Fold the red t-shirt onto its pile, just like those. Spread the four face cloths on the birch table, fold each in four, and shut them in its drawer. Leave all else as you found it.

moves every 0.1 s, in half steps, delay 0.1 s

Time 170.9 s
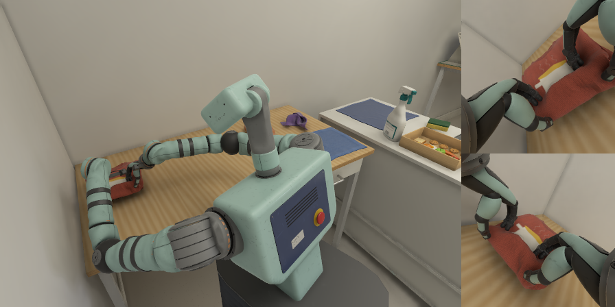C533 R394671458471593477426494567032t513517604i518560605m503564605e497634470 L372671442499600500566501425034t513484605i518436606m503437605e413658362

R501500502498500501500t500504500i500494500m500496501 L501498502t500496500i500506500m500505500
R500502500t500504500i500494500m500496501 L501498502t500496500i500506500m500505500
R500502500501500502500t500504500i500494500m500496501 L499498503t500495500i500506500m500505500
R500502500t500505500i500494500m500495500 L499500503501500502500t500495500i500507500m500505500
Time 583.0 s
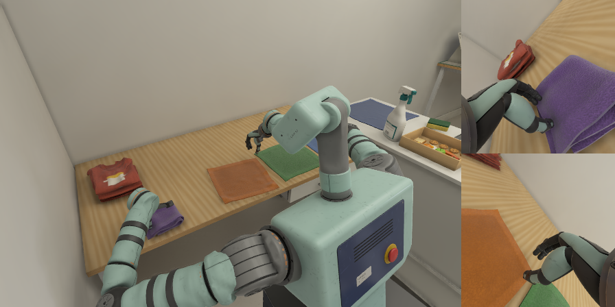C533 R519660498496600504437494577033t513516605i518562606m504562605e609632472 L418681413499600501561502421040t513487604i517434605m503434605e435648320

L502500499
L502502499t501501500
hold
Li501500501
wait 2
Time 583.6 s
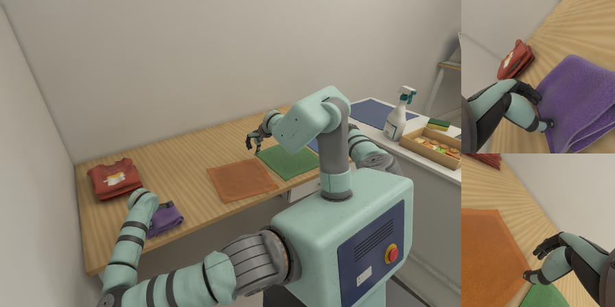C533 R519660498496600504437494577033t513516605i518562606m504562605e609632472 L418681413499600501561502421040t513487605i518434605m503434605e435648320

Lt501501499
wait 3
L502502499t500495501i500506500m500505500
hold
Lm500505500
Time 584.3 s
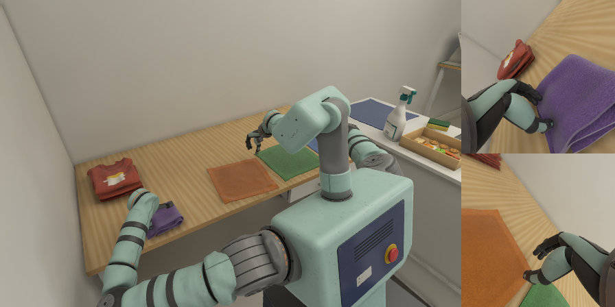C533 R519660498496600504437494577033t513516605i518562606m504562605e609632472 L418681413499600501561502421037t513486604i518436606m503436605e435648320

Lt500495500i500507500m500505500
Lt500495500i500507500m500505500
Lt500494500i500507500m500505500
Li500508500m500505500
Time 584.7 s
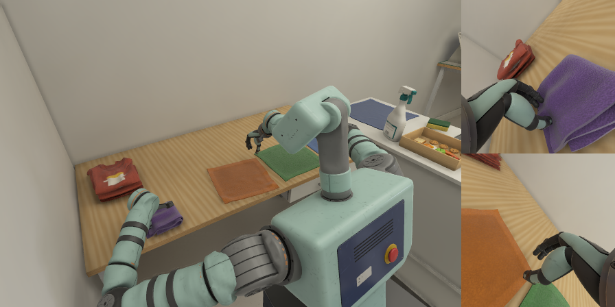C533 R519660498496600504437494577033t513516605i518562606m504562605e609632472 L418681413499600501561502421027t512481605i518442606m503442605e435648320

Lt500494500i500508499m500505500
Lt500494500i500509499m500505500
Lt500493500i500509499m500505500
Lt500493499m500505500
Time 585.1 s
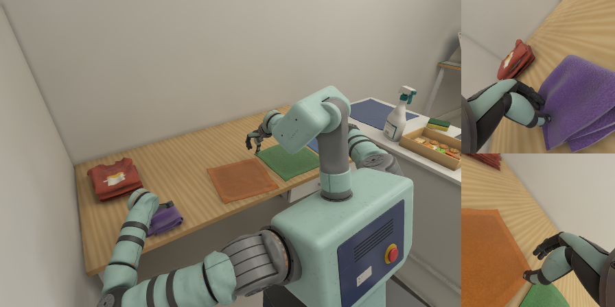C533 R519660498496600504437494577033t513516605i518562606m504562605e609632472 L418681413499600501561502421016t512477605i518448606m504448605e435648320

Lt500492499i499503499m500506500
Lt500491499m500506500
Lt500497499m500507499
Lm500508499
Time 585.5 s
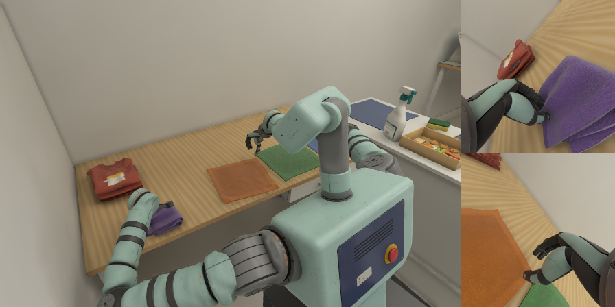C533 R519660498496600504437494577033t513516605i518562606m504562605e609632472 L418681413499600501561502421011t512474606i518450606m503451607e435648320

Lt501489497i500506498m500505497
Lt503475491i499514495m501508495
Lt505464483i499521490m501512492
Lt505463480i499522489m501514492
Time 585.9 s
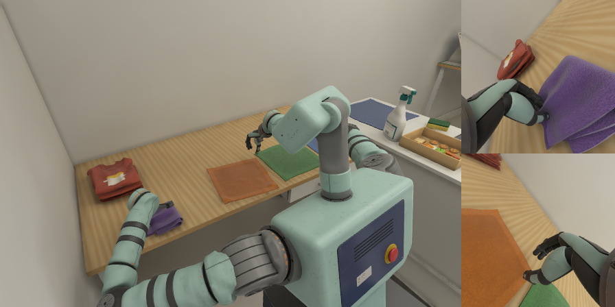C533 R519661498496600504437494577033t513516605i518562606m504562605e609632472 L418681413499600501561502421006t512472605i517453605m504453606e435648320

Lt505465481
hold
Li499520489
hold
Li499521489
Lm502513493
hold
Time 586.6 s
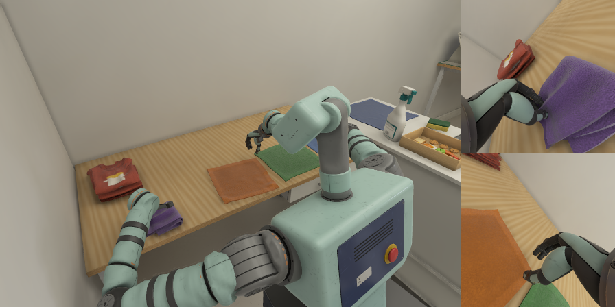C533 R519660498496600504437494577033t513516605i518562606m504562605e609632472 L418681413499600501561502421004t512470604i518454605m502453606e435648320

Lt506465481
hold
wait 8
L504490499497500503500
L506480501495500507500
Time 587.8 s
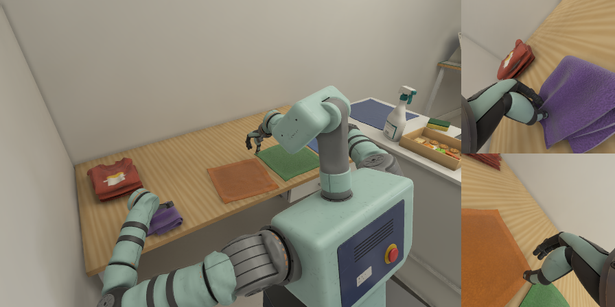C533 R519660498496600504437494577033t513516605i518562606m504562605e609632472 L418681413498600501561502421003t512470604i517453605m501454605e435648320

L508474504493500508500m504513494
L511470504492500509500
L512468506492500512500
L513468507492500512500i499522489
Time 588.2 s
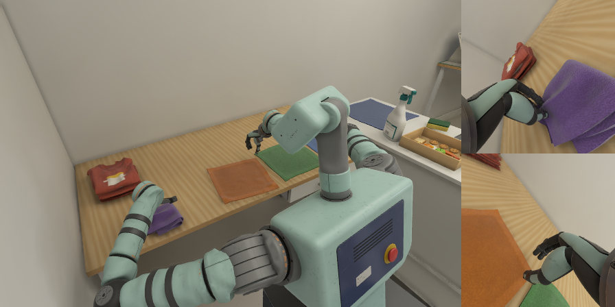C533 R519660498496600504437494577033t513516605i518562606m504562605e609632472 L420676414492600495561501420003t512470604i517453605m501455606e434646323

L516470507490500513500
L520472509489498514500
L522472511489498514500t506464481
L522474511490500513500
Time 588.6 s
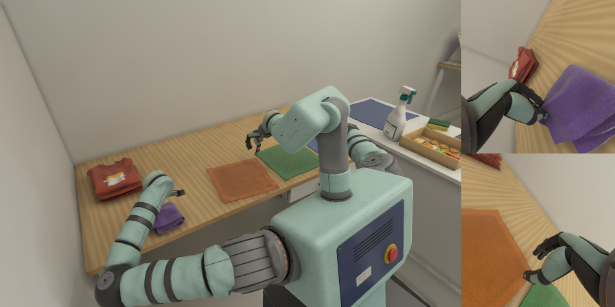C533 R519660498496600504437494577033t513516605i518562606m504562605e609632472 L423670416481597487561502421003t512470605i517454605m501455606e433643329

L524476511490500513500i499522488
L526478513490500513500m504513493
L526478513490500513500t506464480
L526480513490500510500
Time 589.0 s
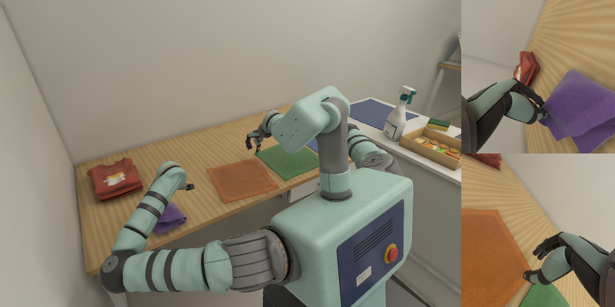C533 R519660498496600504437494577033t513516605i518562606m504562605e609632472 L427665419471594480561502421003t512469605i518454605m500455606e432640338

L529482513490500510500
L529484513492500509500
L526486513493500508500
L523488510495500507500
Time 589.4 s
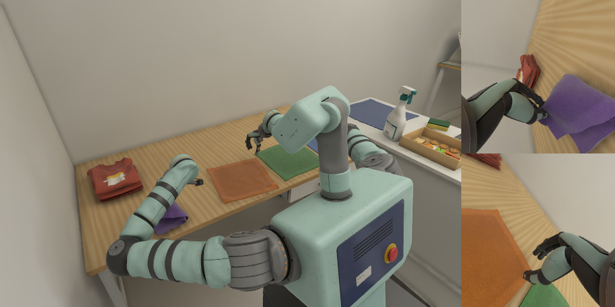C533 R519660498496600504437494577033t513516605i518562606m504562605e609632472 L433662422464590474561501421003t512469605i518454605m500455606e433638347

L515492506
hold
hold
L500496497
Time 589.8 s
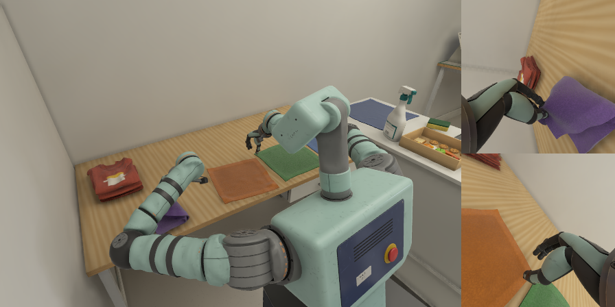C533 R519660498496600504437494577033t513516605i518562606m504562605e609632472 L435661423462588473561501421003t512469605i518454605m501455606e434637351

hold
hold
L502498490502500499500
L502500483505502496500
L501504479507504492500
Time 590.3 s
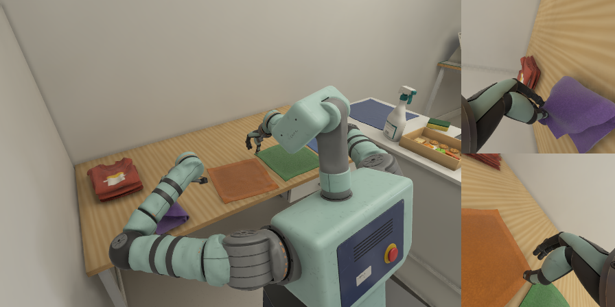C533 R519661498496600504437494577033t513516605i518562606m504562605e609632472 L435661422463589473561501420003t512469605i518454605m501455606e434637350

L500506477507504492500
L495508481507502492500
L490510485507502489500
L486512486508504488500
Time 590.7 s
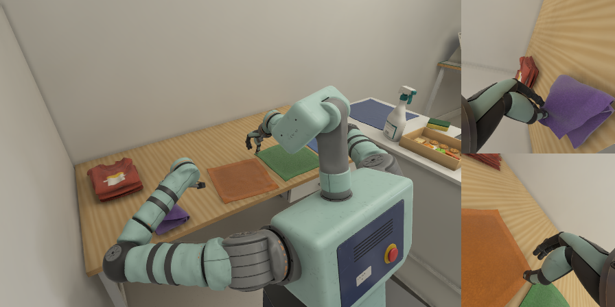C533 R519660498496600504437494577033t513516605i518562606m504562605e609632472 L435663418467592479559502419003t512469605i518454605m501455606e432639342

L480512485508504488500
L477514485508504488500
L477518485508504488500e505520462
L483518488508502488500
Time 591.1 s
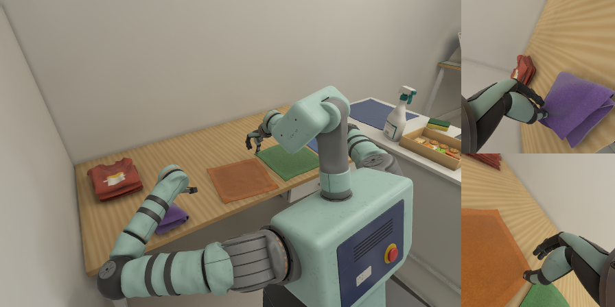C533 R519660498496600504437494577033t513516605i518562606m504562605e609632472 L431667416476596485556502417003t512469605i518453605m501455606e432641333

L487518490510500487500
L488518494510500487500
L488516502508500488500i498523488
L490516503507500489500
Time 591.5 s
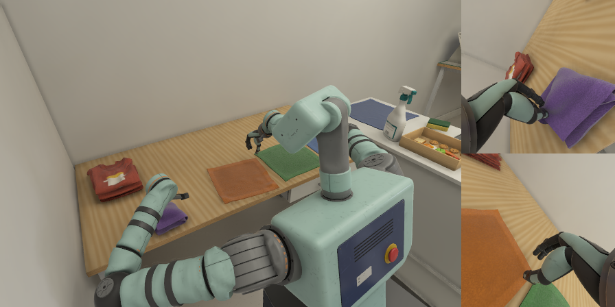C533 R519661498496600504437494577033t513516605i518562606m504562605e609632472 L427672414485599493556502417003t512469605i518453605m501455606e433644326

L490516503507500489500
L493514503508500491500
L493512503508500491500
L495512504507500492500
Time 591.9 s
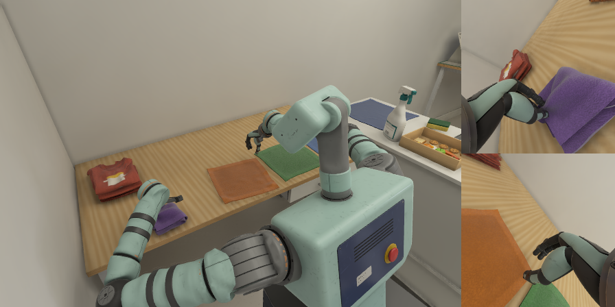C533 R519661498496600504437494577033t513516605i518562606m504562605e609632472 L425676415494600498556502417003t512469605i518454605m501455606e434647324

L497510503505500493500
L498504501
Lm504514493
hold
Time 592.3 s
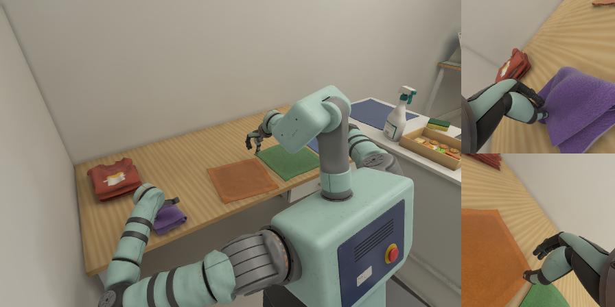C533 R519660498496600504437494577033t513516605i518562606m504562605e609632472 L424678416498600502556502417002t512469605i518454605m501455606e435649323

hold
L504492502493500498500
L505482503487502497500
L507474505484502500500t505463480
L509472505482502499500
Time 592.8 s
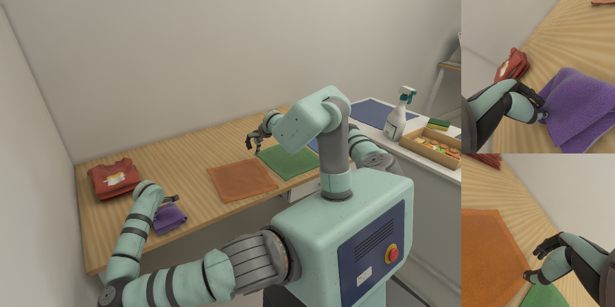C533 R519661498496600504437494577033t513516605i518562606m504562605e609632472 L424677417500600497555498417002t513470605i518454605m501456606e434647325

L509472505477502498500
L511470507476502496500i498523488
L511472507476500496500
L511476507476502496500
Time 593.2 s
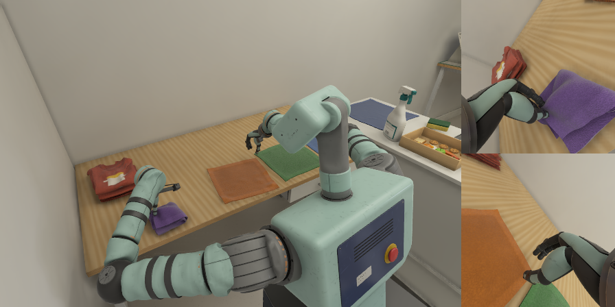C533 R519660498496600504437494577033t513516605i518562606m504562605e609632472 L426671418501598481554483417002t513470605i518454605m501456606e432641334

L512476506476502496500m503514492
L514476504477502493500t505462479
L514480504477504493500
L514482504478504495500
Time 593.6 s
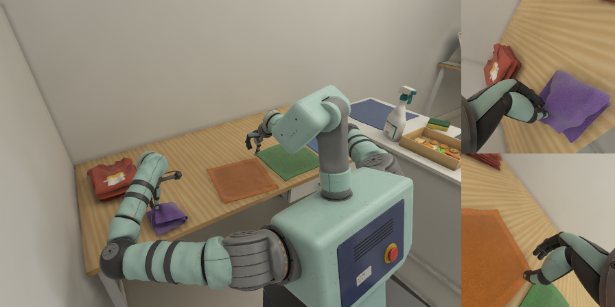C533 R519661498496600504437494577033t513516605i518562606m504562605e609632472 L428666419505593463552466421002t513470605i517455605m504456606e432634344

L513484503481502495500
L514488501482502494500
L511492501483502495500
L510494500486502496500
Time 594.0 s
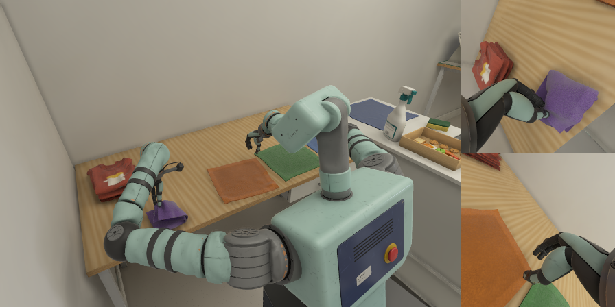C533 R519661498496600504437494577033t513516605i518562606m504562605e609632472 L431664419507586449548452427002t514470605i517455605m505456606e433629352

hold
hold
L502496499
hold
hold
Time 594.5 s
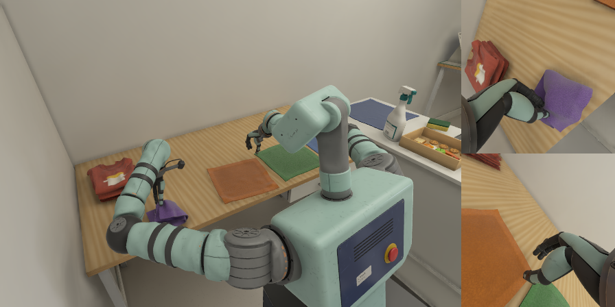C533 R519660498496600504437494577033t513516605i518562606m504562605e609632472 L432663419509582444546447429002t514470605i517455605m505456606e434627354

L495506494503500500500
L490514490507498502500
L487518487511496501500
L486520486514496501500e498536476
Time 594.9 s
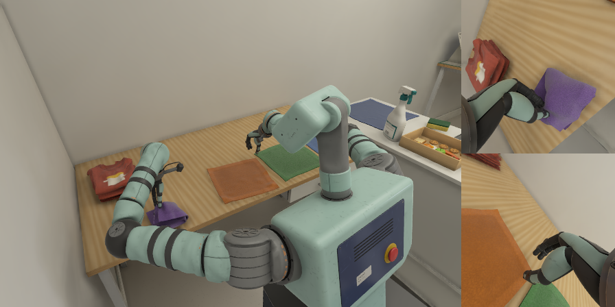C533 R519661498496600504437494577033t513516605i518562606m504562605e609632472 L430666418508584447548450428002t514470605i517455605m505456606e433629352

L487520487514496501500
L488518489515496503500
L488516492517496502500
L488516494518498501500
